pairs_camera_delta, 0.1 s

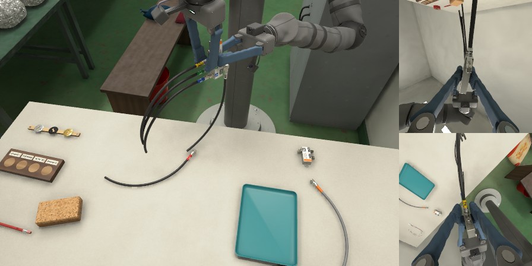R 15 -172 697, 8 59 80, -65 -58 49, 21. L 45 -188 720, -77 44 -47, 64 48 -60, 16. Camera 753, -4 -62 -78

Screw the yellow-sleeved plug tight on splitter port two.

R: position x=-1 y=+0 z=+0 | L: position x=-1 y=-2 z=+1 rotation rx=+32.1 ry=-18.9 rz=+20.2 grip=-16
